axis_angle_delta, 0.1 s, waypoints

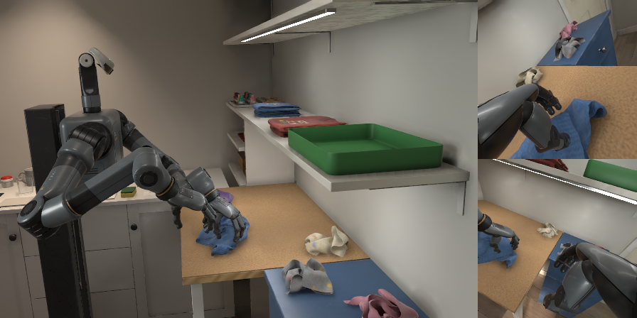R 372 -483 1031, -1 35 -94, 100 2 0, 55, tips 17 11 123, 27 82 125, 6 82 125, -16 83 121. L 494 -220 871, 0 1 -100, -87 49 1, 47, tips 17 -15 123, 26 -79 125, 6 -79 125, -15 -79 121. Base. Camera 350 -1631 1463, 13 97 -22, 99 -15 -4

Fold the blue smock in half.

right position: 0.1 0.0 -0.1; rotation: -0.96 0.26 -0.10 0.3; gripper: 5.4; thumb: 0.0 0.0 0.0; index: 0.0 0.0 0.0; middle: 0.0 0.1 -0.1; ring: -0.1 0.0 0.0
left position: -0.1 0.0 -0.2; gripper: 4.8; thumb: 0.0 0.0 0.0; index: 0.0 0.0 0.0; middle: 0.0 0.0 0.0; ring: 0.0 0.0 0.0
base: 0.0 0.0 0.0
